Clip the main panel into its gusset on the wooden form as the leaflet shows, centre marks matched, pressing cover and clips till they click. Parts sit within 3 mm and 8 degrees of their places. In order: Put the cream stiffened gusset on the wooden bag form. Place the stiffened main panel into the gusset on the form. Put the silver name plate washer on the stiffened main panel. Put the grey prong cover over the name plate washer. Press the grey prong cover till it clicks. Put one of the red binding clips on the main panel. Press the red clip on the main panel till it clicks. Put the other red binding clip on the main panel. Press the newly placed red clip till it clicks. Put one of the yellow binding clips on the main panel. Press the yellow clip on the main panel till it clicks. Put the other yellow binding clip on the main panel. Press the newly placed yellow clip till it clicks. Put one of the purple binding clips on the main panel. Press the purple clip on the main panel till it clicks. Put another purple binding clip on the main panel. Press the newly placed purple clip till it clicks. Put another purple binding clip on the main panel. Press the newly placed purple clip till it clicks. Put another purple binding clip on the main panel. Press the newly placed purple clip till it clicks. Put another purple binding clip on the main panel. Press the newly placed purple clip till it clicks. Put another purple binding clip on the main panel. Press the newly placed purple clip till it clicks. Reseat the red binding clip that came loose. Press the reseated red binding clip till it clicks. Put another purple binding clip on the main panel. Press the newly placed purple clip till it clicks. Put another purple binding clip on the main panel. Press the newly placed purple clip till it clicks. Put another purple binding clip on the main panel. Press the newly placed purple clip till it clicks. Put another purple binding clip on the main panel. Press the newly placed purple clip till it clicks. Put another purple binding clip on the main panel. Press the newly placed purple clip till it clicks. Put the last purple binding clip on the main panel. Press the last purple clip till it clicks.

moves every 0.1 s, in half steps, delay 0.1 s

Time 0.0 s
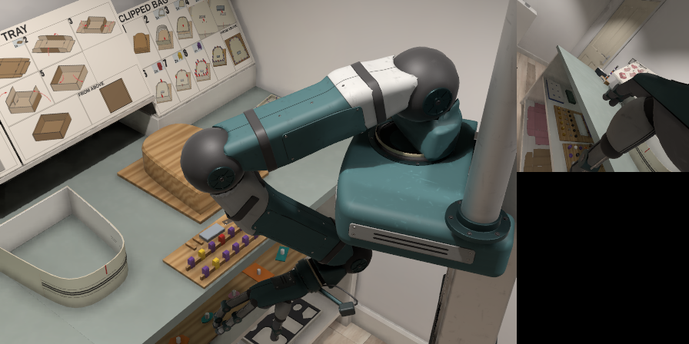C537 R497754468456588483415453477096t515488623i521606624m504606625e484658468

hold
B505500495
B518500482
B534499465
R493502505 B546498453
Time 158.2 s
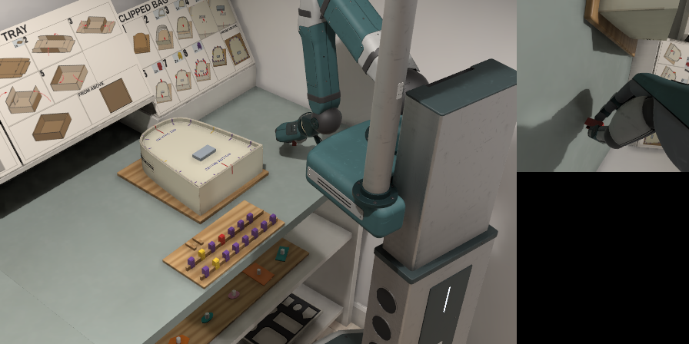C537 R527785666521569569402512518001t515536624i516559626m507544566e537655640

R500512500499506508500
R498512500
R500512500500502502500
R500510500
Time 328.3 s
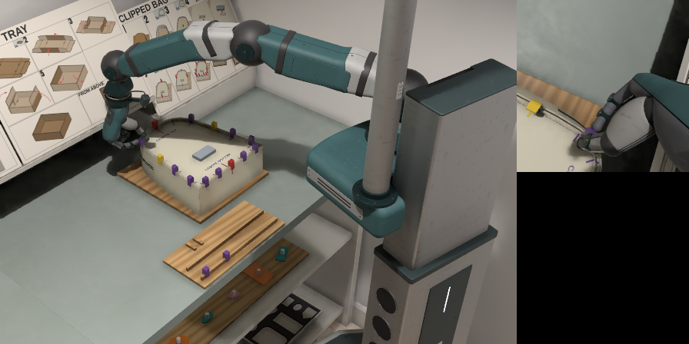C537 R422765631544583535428556458007t522517626i520538611m506540564e498677602

R502504502
R502506502
R502508502500502500500
R502508502
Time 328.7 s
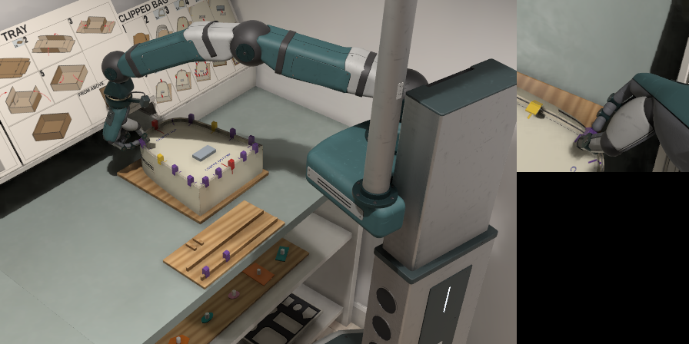C537 R422766631545583534427556460007t522517626i520538611m506540564e498677602

hold
R502502500
hold
hold
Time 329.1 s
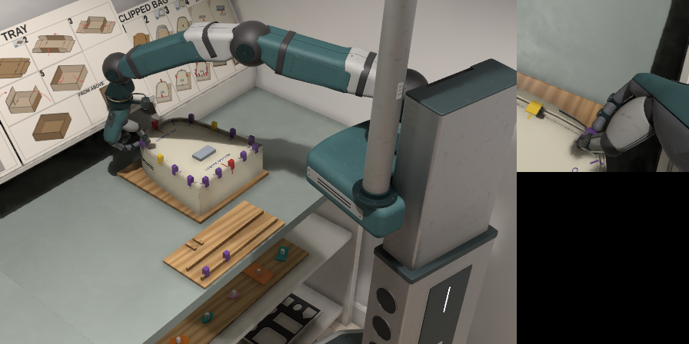C537 R423767632545583533427556460007t522517626i520538611m506540564e498678602

Rt501492500i500500501
Rt504490500
Rt504490499
Rt500491499
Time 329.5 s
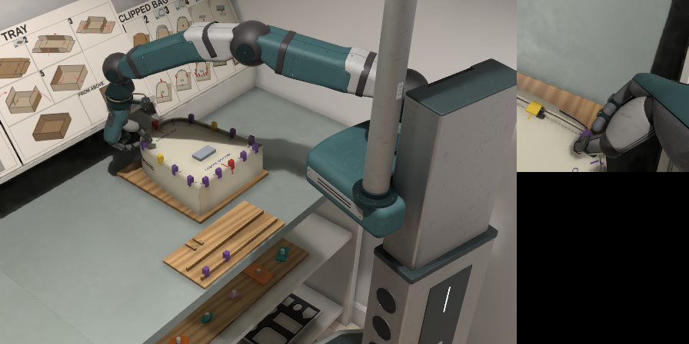C537 R423767631545583533427556460013t523511626i520538612m506540564e498678602

Rt497496499
Rt496499500i500500499
Rt497502500
hold
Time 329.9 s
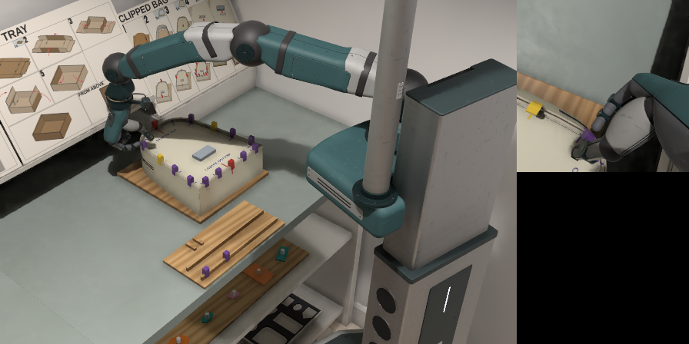C537 R423767631545583533427556460019t521505625i520538612m506540564e498678602

Rt499502500
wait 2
R498486500t500503499
R500474500
R525470507499498496500
R553476517497496492500
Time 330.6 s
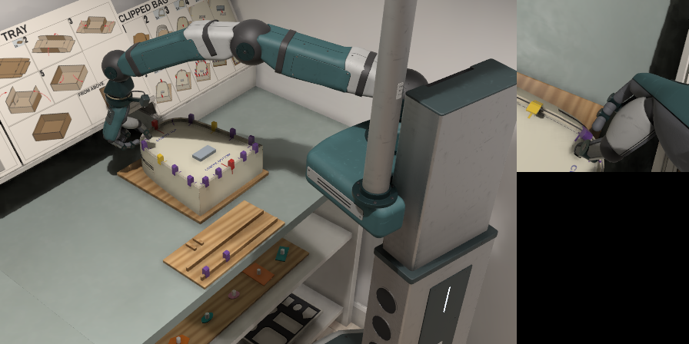C537 R422765631545583533427556460015t521509624i520538611m506540564e498676602

R566486524496496488500
R561496522496496488500
R538510515
R517518508
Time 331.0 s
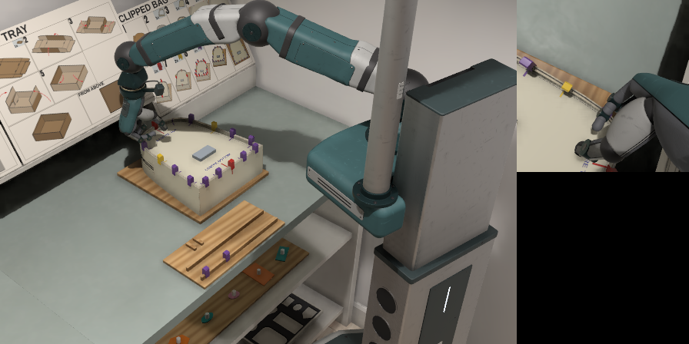C537 R434761635549581533432559457015t521509624i520538611m506540564e502666604

R506520501500500498500
R502518498
R502516498
R502518500m500501502
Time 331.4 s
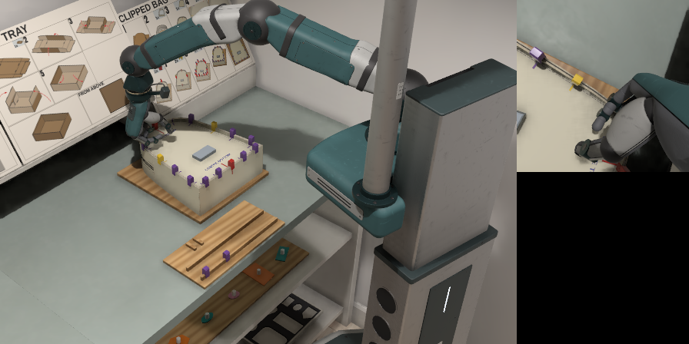C537 R437765636550580533433560456015t521509624i520538611m506540563e502667605

R502522500m500502504
R504524499m500503506
R504524501m500504507
hold
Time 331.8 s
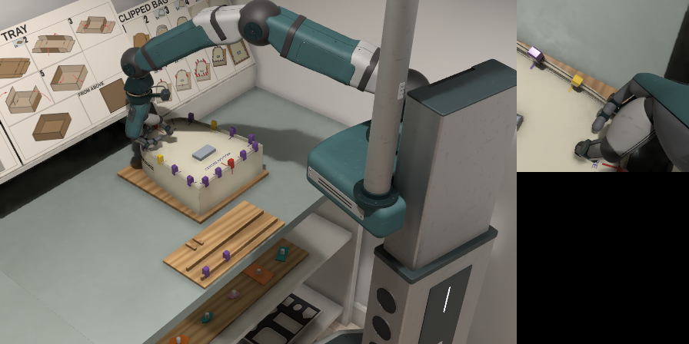C537 R436766636548581534432559457014t521509624i520538611m506539561e502667605

Rm499504507
hold
Rt500501500m499501502
R506518501m500501502
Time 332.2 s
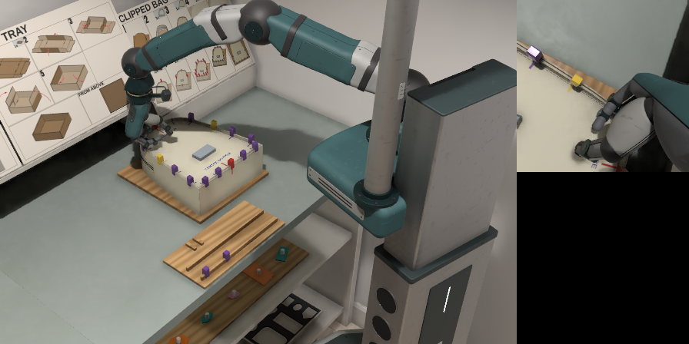C537 R436766636548581534431559457014t521509624i520538611m505539561e502666605

R506512501m501501502
R508504501m501501502
R506498501m501502502
R504492501m501502502
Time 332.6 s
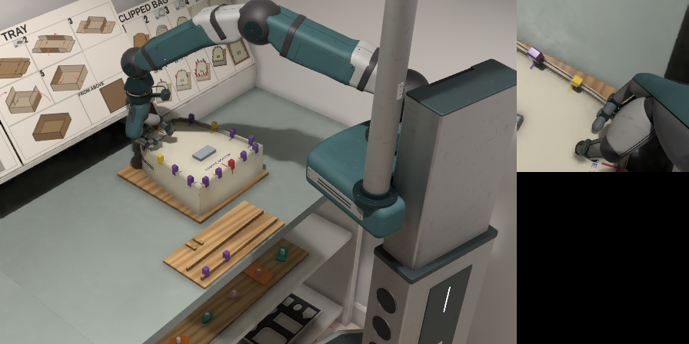C537 R436766636549580533432559457014t521510624i520538611m506539561e502666605

R506484497500498498500
R513474476500488498500m500501502
R525470448500474498500m499500502
R543476414500454498500m499500501
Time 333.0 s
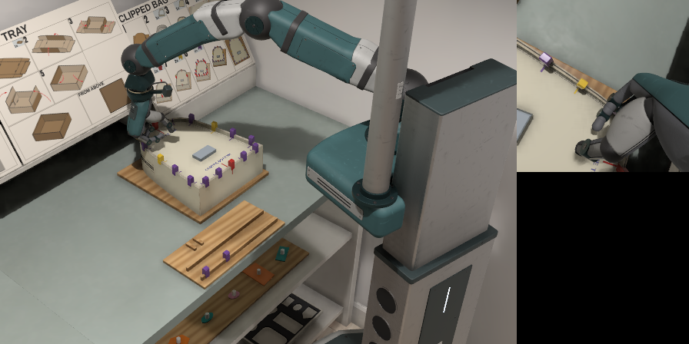C537 R438762633548580536436560453014t521510624i520538611m506541563e503663604

R558484390499440496500
R567490378499434496500
R570494376499434496500
R570502376497432494500
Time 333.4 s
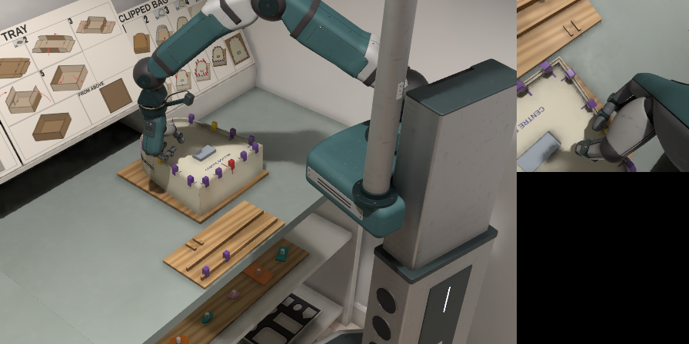C537 R450759611530580552462560430014t521510624i520538611m505541564e508646592

R573510378499430494500
R573522381497430494500
R572532386497430496500
R570542390497428496500
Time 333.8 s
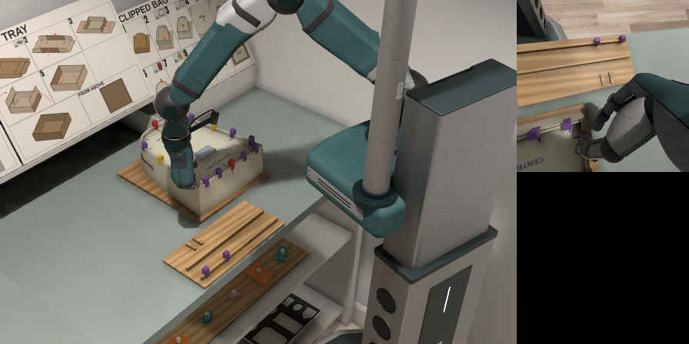C537 R463762586504580560502560420014t521510624i520538611m505541564e514636578

R571552394497428496500
R571558398499430494500
R570560402499430494500
R563556409497434496500
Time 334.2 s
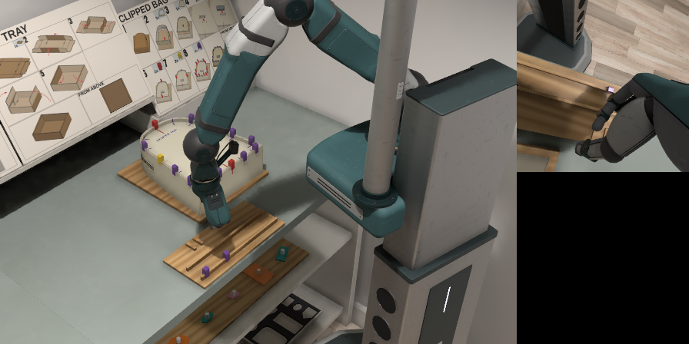C537 R475771566479581555538559429014t521510624i520538611m505541564e516636564

R554552422498442498500
R536544451500462498500
R516536480500482498500
R502520498
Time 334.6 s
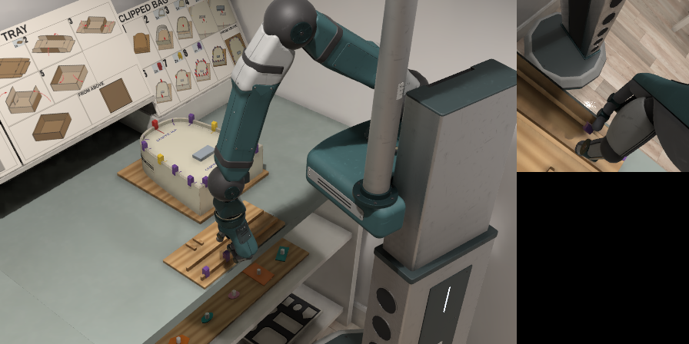C537 R486783548461582542565557450014t521510624i520538611m505541564e515641551

R500508502
hold
hold
R498510502
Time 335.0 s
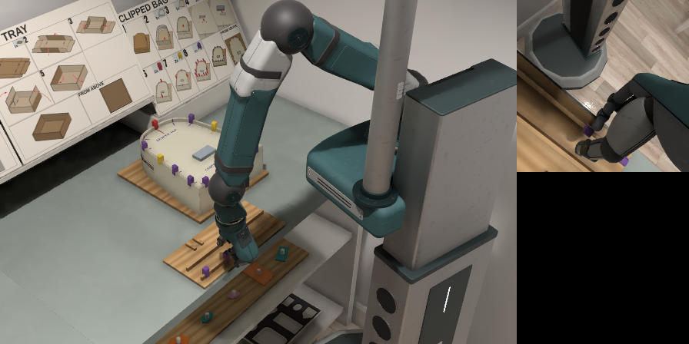C537 R486784548460582541566557451014t521510624i520538611m505541564e514643550

R498518500
R500524500
R500522500
R500514500
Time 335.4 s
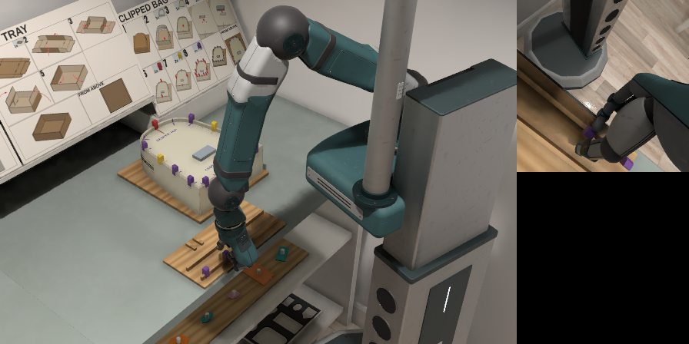C537 R486788548461582541566557450014t521510624i520538611m505541564e512645549

hold
hold
hold
Rt499506500
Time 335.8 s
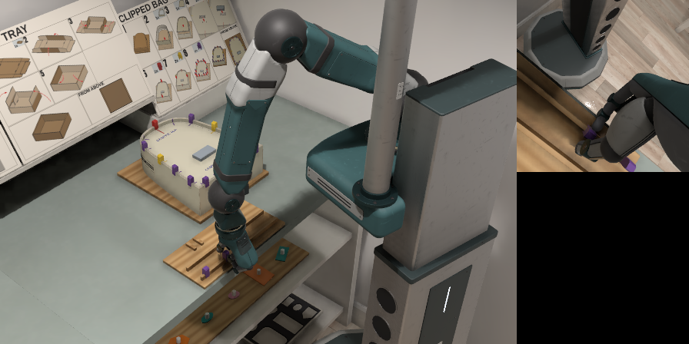C537 R486789548460582541566557450014t521510624i520538611m505541564e511647549

hold
Rt500506500
hold
Rt501504500i500499500
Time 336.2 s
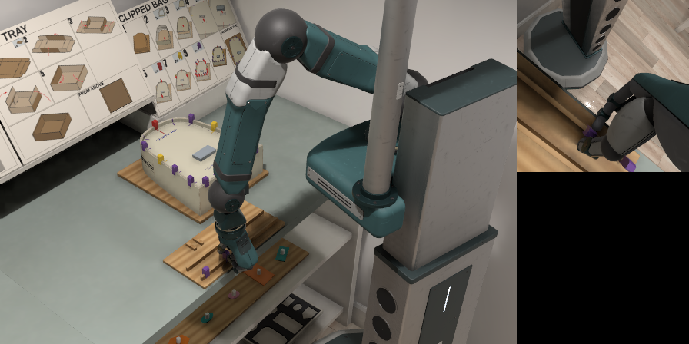C537 R486789548460582541566557450010t520514624i520538612m505541564e511647549

Rt502504500
Rt502504501i500498500
R500502502
Ri500498499
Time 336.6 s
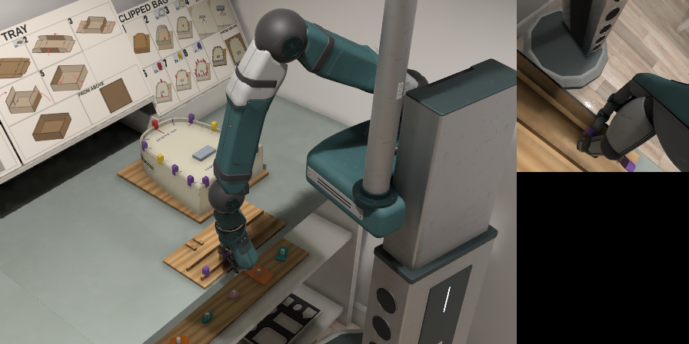C537 R486789548460582541566557450010t521514625i520538612m505541564e511646549

hold
hold
R500492502
R500482502
R499470504
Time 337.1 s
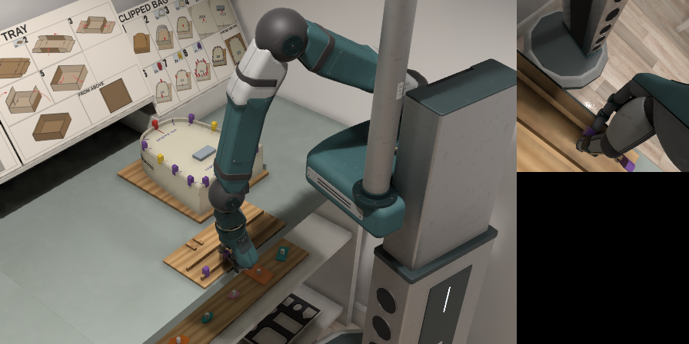C537 R486788548460582541566557450010t521515625i520538613m505541564e512646549

R495458509500502500500
R486446532500506500500t498505500i500500499
R477436557500508498500t498507500
R468428579500512498500t499508500i500501500
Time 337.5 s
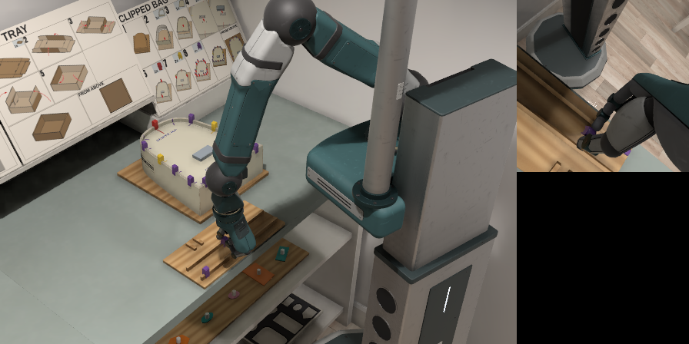C537 R485780551461582542565557449008t521516625i520538613m505541564e515640553

R465422587500514498500i500499499
R464422593500514498500t502505500i500496497
R460426598498514498500t502502500
R457438602498516500500
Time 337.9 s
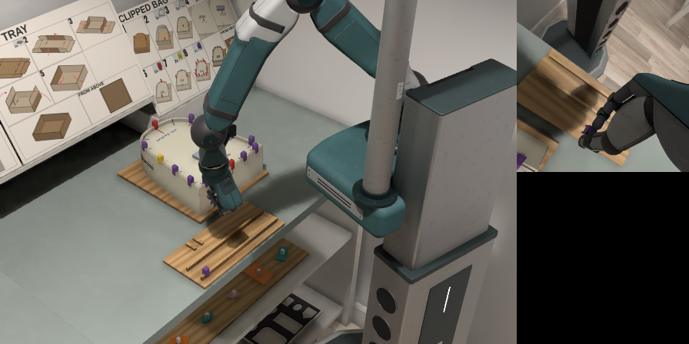C537 R478765569466583545561556443006t521519626i520541613m505541564e521630567

R455450607498516500500
R454466611498516498500
R453476615498516498500
R453488617498514498500
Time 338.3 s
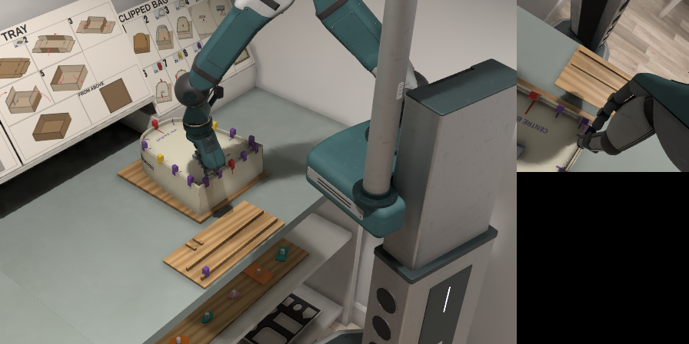C537 R468753595472584547554554436007t522518626i520540613m505541564e523628580

R451498619498514500500
R451504619498514500500
R451508617500514500500
R451514617500514500500
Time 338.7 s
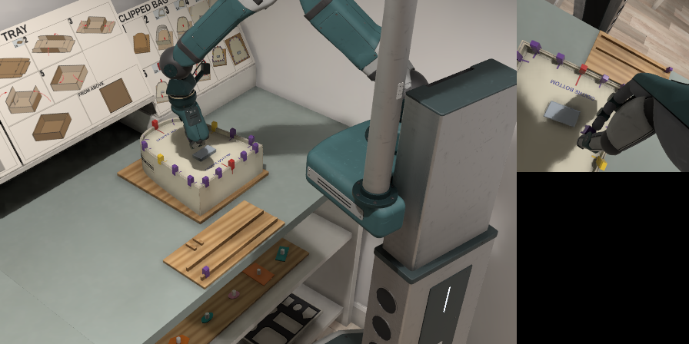C537 R460753618477584548549553431007t522518626i520540613m505541564e518634592

R451520617500514500500
R451526619500514502500
R453528615500514502500
R457530604500514500500
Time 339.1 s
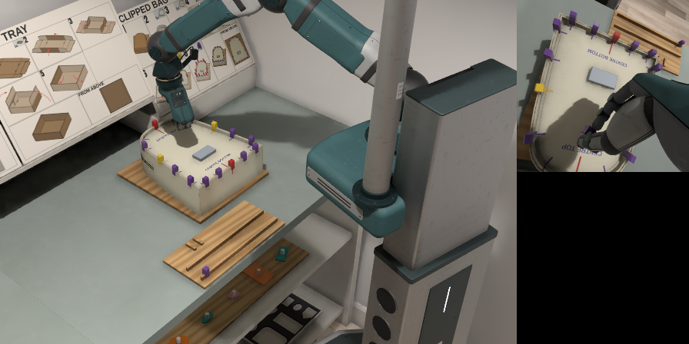C537 R451756643483585550542552425007t522518626i520540613m505541564e512648606

R463530590500512500500
R475532558
R487530524
R497520504
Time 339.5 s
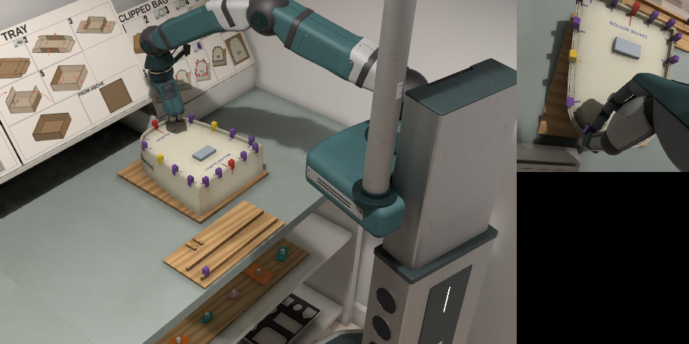C537 R444762661487585550536551422007t522518626i520540612m505541564e507666616

hold
hold
hold
R496500499502504502500
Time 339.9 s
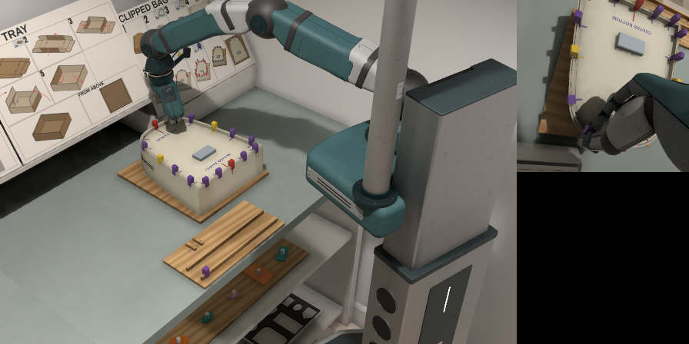C537 R444765662487585551536552422007t522518626i520540612m505541564e507668616

R494502499502506502500
R494504501500506500500
R496506501500504500500
R498508502
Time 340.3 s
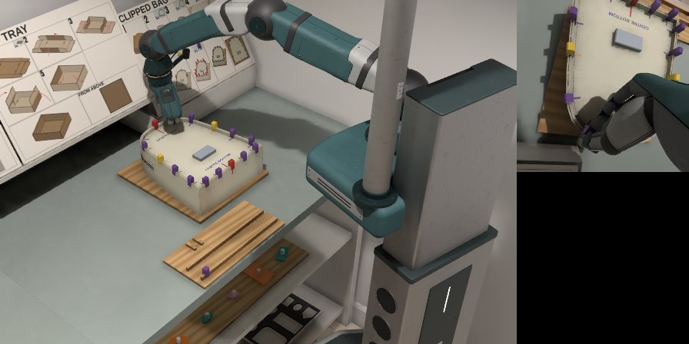C537 R442765662488585552533553421007t522518626i520540612m505541564e506669616

R498508502500502500500
R500506502
hold
hold
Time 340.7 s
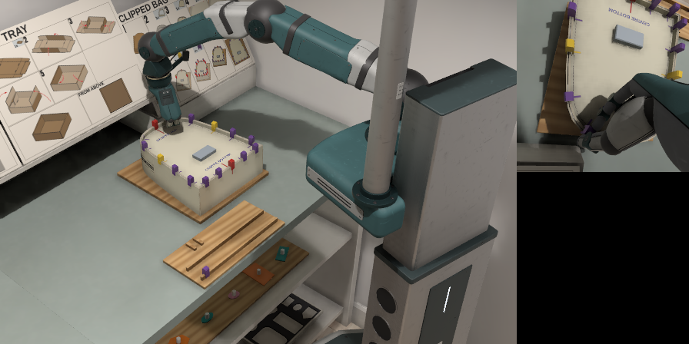C537 R442767662489585552532553421007t522518626i520540612m505541564e506671616

hold
Rt502490500i500497499
Rt504490499i500497498
Rt504490499i500497498
Rt500491499i500499500
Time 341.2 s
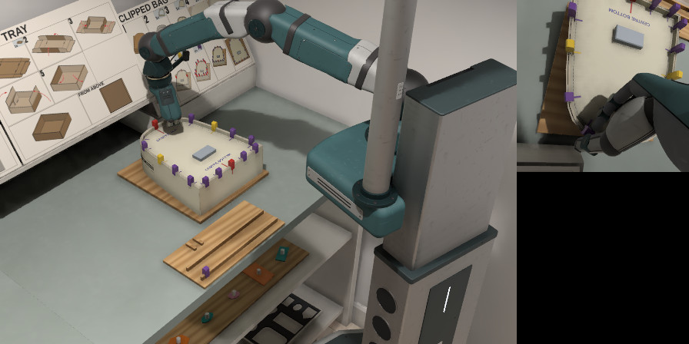C537 R442767662489585552532553421013t524511626i520537611m505541564e506671616

Rt497496500i500501501
Rt496499500
hold
Rt498502500i500501500
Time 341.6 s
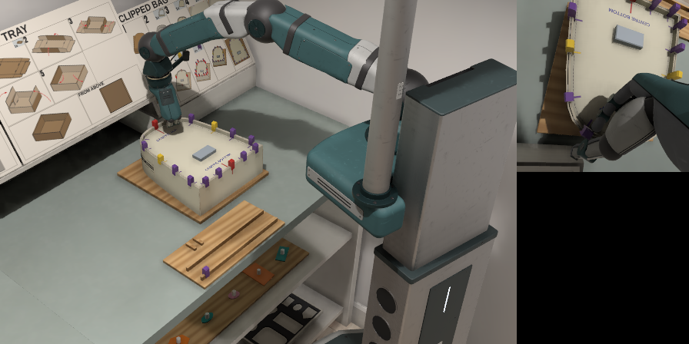C537 R442767662489585552532553421019t522505625i520537612m505541564e506671616

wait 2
R500488498t500503499
R502478498500502500500
R506474513503516504500
R508476533507534505500
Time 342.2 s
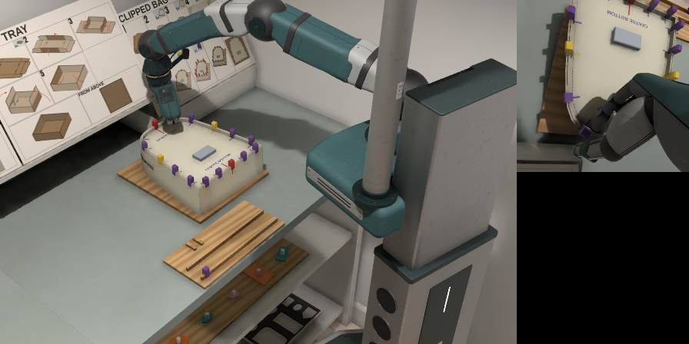C537 R442764662489585552531553421016t521508625i520538612m505541564e506669616

R511484553509552509500
R512494559509558511500
R510502547507548509500
R506508529505532507500
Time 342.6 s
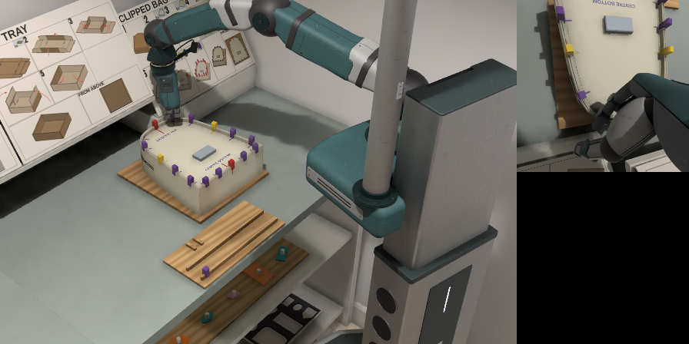C537 R445761672503581558502558419015t521509624i520538612m505541564e509669620

R504514512
R502518502
R502518498500500500500
R502516498
